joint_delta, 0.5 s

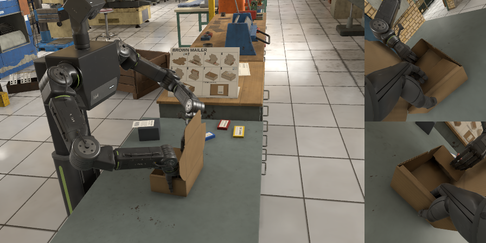R joints 46 33 -72 81 78 -61 -60, 462 -109 29, 3 -19 -98, -13 97 -19, 4, tips 12 31 105, 18 48 105, 7 47 103, -10 49 102, -23 52 92. L joints 39 42 -62 96 80 -59 -51, 441 111 79, 0 3 -100, -2 100 3, 44, tips 13 -10 105, 18 -67 105, 4 -65 104, -10 -67 102, -23 -68 91. Torso joints 829. Base. Camera 1020 -1177 900, -38 82 -43, 92 39 -6

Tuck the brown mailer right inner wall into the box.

R501500500501499499502496t498506499i499491497m498491496r500500500l500500500 L524447455406444468456497t499499500i499499501m499500501r499501500l500500500 B500500500
